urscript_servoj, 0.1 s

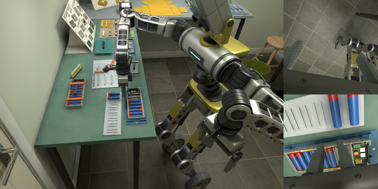R joints 98 45 -107 114 -88 70 -94, 406 -142 885, 4 13 -99, -32 -94 -13, 26. L joints 110 89 -81 118 -75 116 -144, 300 400 1059, 0 0 -100, 6 -100 0, 110. Torso joints 374. Base. Camera 658 625 1623, -31 -66 -68, -92 40 2
servoj([1.7103, 0.7914, -1.8642, 1.9841, -1.5438, 1.2204, -1.6416]) # right
rq_move(195) # right
servoj([1.9180, 1.5539, -1.4065, 2.0532, -1.3126, 2.0204, -2.5205]) # left
rq_move(0) # left
set_torso([0.374])
set_base([0.000, 0.000, 0.0000])

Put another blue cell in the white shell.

servoj([1.7098, 0.7321, -1.8767, 1.8045, -1.5115, 1.3072, -1.7479]) # right
set_base([0.000, 0.000, -0.0004])
